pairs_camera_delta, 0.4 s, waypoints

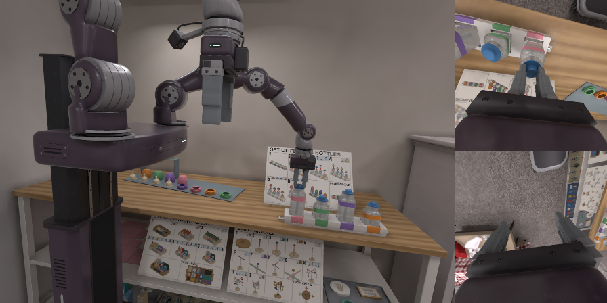R -16 -63 438, -5 98 17, 18 -16 97, 94. L 296 133 1013, -2 95 30, -98 -8 17, 23. Base. Camera 455, 5 -98 -17

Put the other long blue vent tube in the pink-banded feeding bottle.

R: position x=+1 y=+0 z=+0 | L: position x=+0 y=+1 z=+1 grip=+33 | base forward=+0 left=+0 turn_left=+0.0
